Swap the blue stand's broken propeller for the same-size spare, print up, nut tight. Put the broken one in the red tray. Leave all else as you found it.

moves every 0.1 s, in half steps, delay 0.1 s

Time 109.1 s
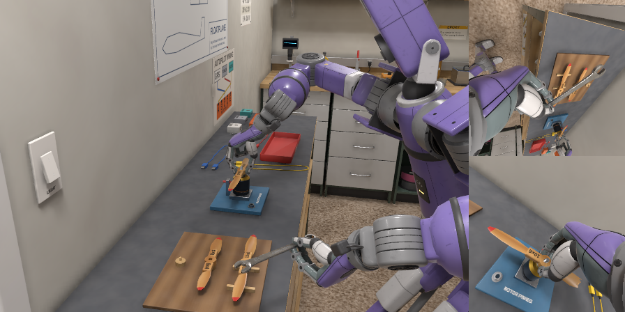C520 R506618545500600500402500521018t515528624i524562625m506561625r490537559e563555607 L531608424446500584500400500000t516460624i524446625m506447624r490462558e628561369

R500470500
R500464500
R501458506e511482502
R509456531
R521464559
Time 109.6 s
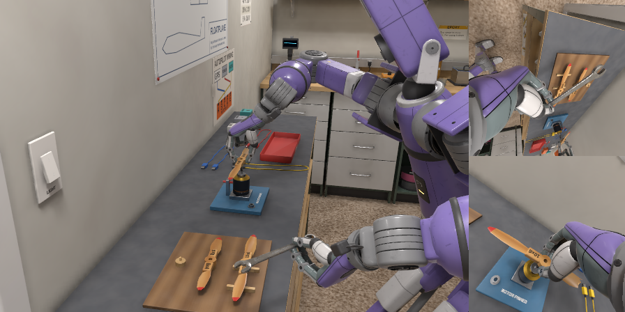C520 R506609545500600500402500521018t515528624i524562625m506561625r490537559e565552608 L531608424446500584500400500000t516460624i524446625m506447624r490462558e628561369

R531484587
R536500609500502498500
R538508619
R540510618
R540508616
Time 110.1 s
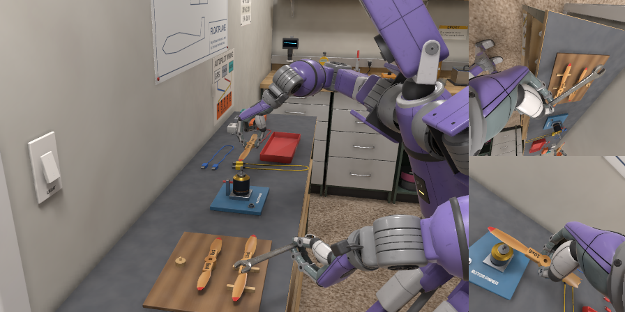C520 R514605569500600499402501522018t515528624i524562625m506561625r490537559e590565619 L531608424446500584500400500000t516460624i524446625m506447624r490462558e628561369

R540508616
R540510616502502500500
R540510620e587544485
R539508614e572540482
R540508618e559532481
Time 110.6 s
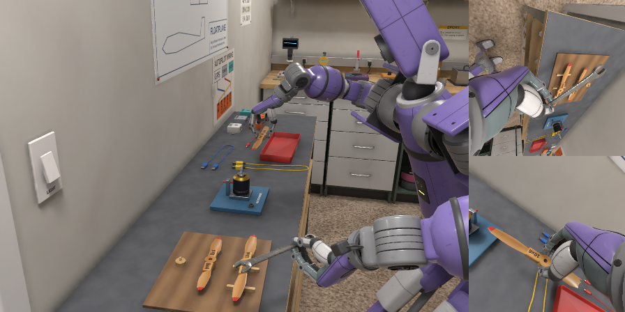C520 R525608600500600499403500523018t515528624i524562625m506561625r490537559e618580618 L531608424446500584500400500000t516460624i524446625m506447624r490462558e628561369

R540510616e548520484
R540510618500502500500e536516486
R540508616e523510491
R540508618502502500500e513510493
R540508616e503504497
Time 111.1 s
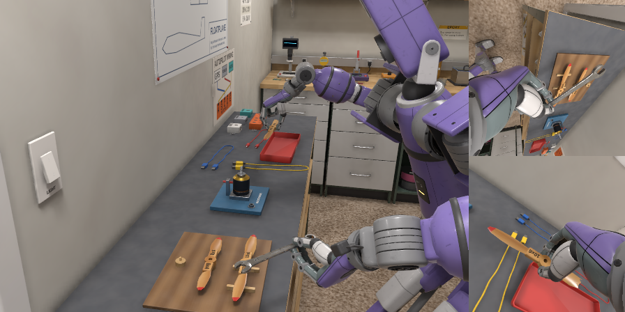C520 R537610631500600499403500523018t515528624i524562625m506561625r490537559e629586614 L531608424446500584500400500000t516460624i524446625m506447624r490462558e628561369

R539510614e496500501
R535518607e491496504
R531532596502502500500e487498505
R519548561
R508560527
